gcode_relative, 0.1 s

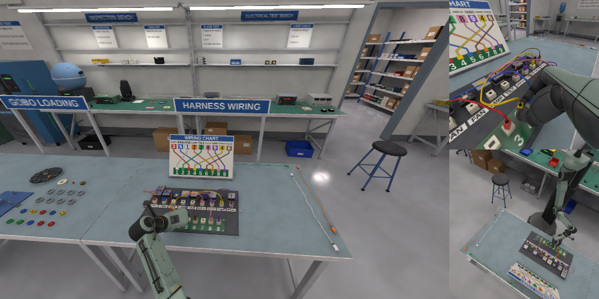R 499 447 858, 41 37 -83, 67 -74 -1, 3, tips 18 39 149, 21 69 151, 8 54 76, -13 52 68. Base. Head 22 32. Camera 113 34 1595, 78 32 -53, 38 -93 0

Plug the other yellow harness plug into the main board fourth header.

G91 G1 X0.8 Y-0.6 Z-1.7 A0.0 B0.0 C0.0 S0.0
